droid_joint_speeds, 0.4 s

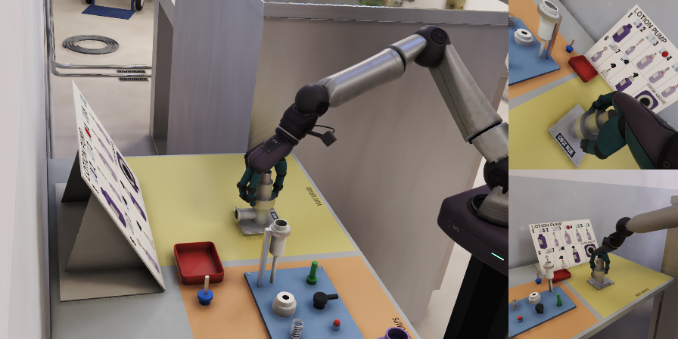R joints 84 54 72 93 -53 38 -1, 535 -287 74, -1 -1 -100, 100 -2 -1, 51, tips 15 13 124, 24 79 125, 5 79 125, -10 43 56, -22 42 51. Torso joints 619. Base. Camera 1341 668 821, -55 -68 -48, -81 57 11

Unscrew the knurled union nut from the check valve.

[-0.41, 0.60, 0.42, -0.95, 0.31, 1.45, -2.10, 0.62, -0.001, -0.010, 0.004, 0.000, 0.006, 0.001, -0.001, 0.003, 0.002, 0.000, 0.000, 0.000, 0.000, 0.000, 0.000, 0.001, 0.000, 0.000, 0.000]
